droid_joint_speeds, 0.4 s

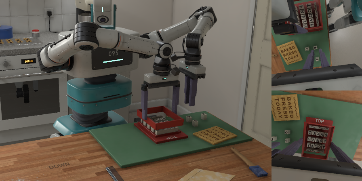R joints 118 1 -108 89 -61 75 91, 396 59 83, 0 0 -100, -18 -98 0, 122. L joints 134 49 -126 118 -65 78 137, 388 226 99, 0 0 -100, -98 18 0, 23. Torso joints 365. Base. Camera 1555 -922 677, -76 57 -31, 59 81 2

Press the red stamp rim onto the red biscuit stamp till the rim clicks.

[-0.02, 0.00, -0.02, 0.01, -0.02, -0.02, 0.01, 0.16, 0.00, 0.01, 0.00, 0.00, 0.00, 0.00, 0.02, 0.82, 0.000, 0.000, 0.000, 0.000]
